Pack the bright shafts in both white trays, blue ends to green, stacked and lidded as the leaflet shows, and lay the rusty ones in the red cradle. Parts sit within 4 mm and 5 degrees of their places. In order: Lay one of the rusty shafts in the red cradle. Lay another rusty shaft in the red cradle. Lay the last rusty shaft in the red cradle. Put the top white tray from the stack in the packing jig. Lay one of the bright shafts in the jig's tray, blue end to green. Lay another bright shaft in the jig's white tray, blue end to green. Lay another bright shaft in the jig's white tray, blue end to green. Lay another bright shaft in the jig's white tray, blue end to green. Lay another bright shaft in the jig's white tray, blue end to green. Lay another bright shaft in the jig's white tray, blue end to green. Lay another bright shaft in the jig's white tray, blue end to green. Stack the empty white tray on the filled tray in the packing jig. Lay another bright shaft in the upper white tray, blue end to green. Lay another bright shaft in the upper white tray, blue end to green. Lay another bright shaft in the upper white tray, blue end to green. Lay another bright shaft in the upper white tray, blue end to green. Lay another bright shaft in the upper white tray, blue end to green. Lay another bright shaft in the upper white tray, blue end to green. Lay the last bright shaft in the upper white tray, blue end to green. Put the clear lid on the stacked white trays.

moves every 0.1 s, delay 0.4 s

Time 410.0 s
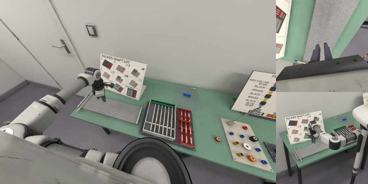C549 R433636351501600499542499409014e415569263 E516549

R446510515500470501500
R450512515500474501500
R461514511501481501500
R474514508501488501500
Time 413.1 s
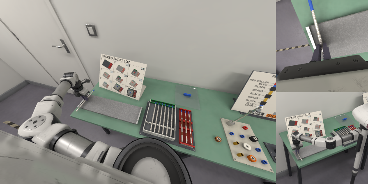C549 R394648361500600500596500471009e418576274 E516549

R556490485
R556492485
R556493485
R556494485
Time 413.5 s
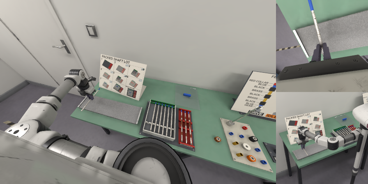C549 R414641356499600500596501471009e416573265 E516549

R557494485
R557495485
R557495485
R556496485500499499500
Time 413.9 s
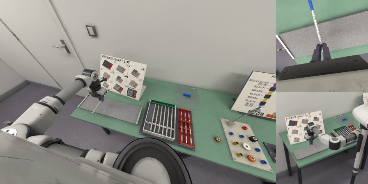C549 R437638350499600500596501471009e415569263 E516549

R556497485
R556498485
R556499485
R556500485
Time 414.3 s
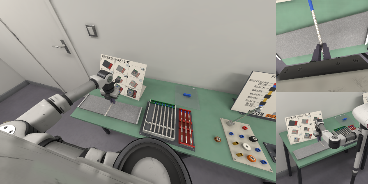C549 R460636344499600500596501471009e416567266 E516549

R556500485
R556501485
R555503485
R553505486
